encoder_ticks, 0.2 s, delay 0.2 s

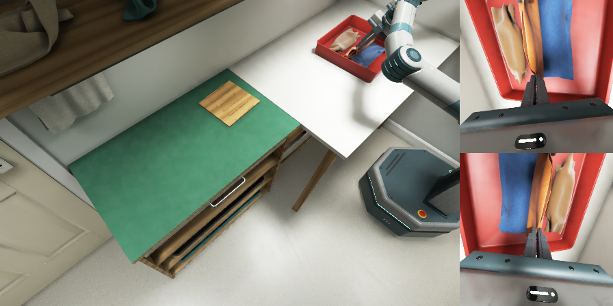R joints 116 24 -104 91 92 -77 -24, 718 -94 92, 39 1 -92, 92 1 39, 3. L joints 108 23 -92 91 86 -87 -21, 715 83 93, 38 1 -93, -93 -2 -38, 3. Torso joints 457. Base. Camera 342 1336 903, 38 -36 -85, -69 -73 0
3365,2320,863,3089,3099,1176,1776,3,3278,2312,1000,3080,3022,1061,1804,3,457,0,0,2048

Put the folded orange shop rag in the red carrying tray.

3365,2346,849,3194,3035,1199,1868,5,3268,2340,988,3191,2964,1079,1893,0,457,0,0,2048
